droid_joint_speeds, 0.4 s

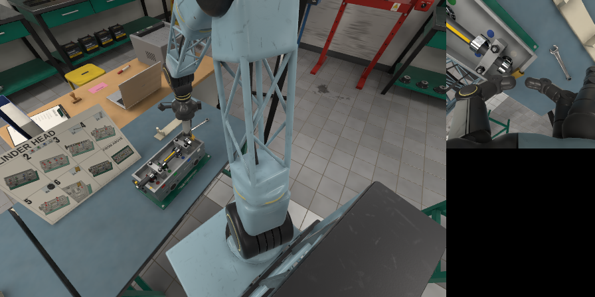R joints 18 14 10 125 -3 41 27, 556 -80 154, 1 1 -100, 83 -55 0, 16, tips 0 -21 158, 30 124 157, 0 18 160, -30 124 157. Torso joints 476. Base. Camera -1 158 780, 48 -37 -79, -61 -79 0

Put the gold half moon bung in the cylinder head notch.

[0.09, -0.01, 0.11, 0.00, -0.06, 0.02, -0.66, 0.90, 0.000, 0.000, 0.000, 0.000, 0.000, 0.000, 0.000, 0.000, 0.000, 0.000, 0.000, 0.000, 0.000, 0.000, 0.000, 0.000]
